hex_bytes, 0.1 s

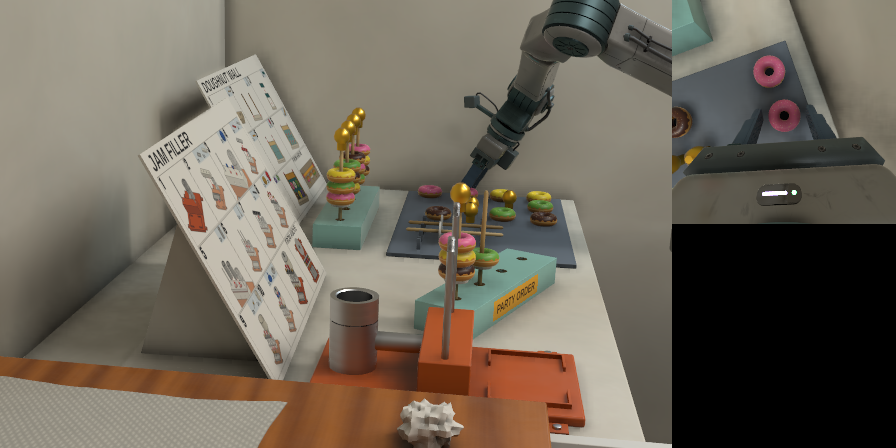R 265 455 1922, -46 87 20, 40 0 92, 62. Base. Camera 485, 1 27 96, 100 -2 0

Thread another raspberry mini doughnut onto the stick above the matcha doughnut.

7F980180C800800800702800800800
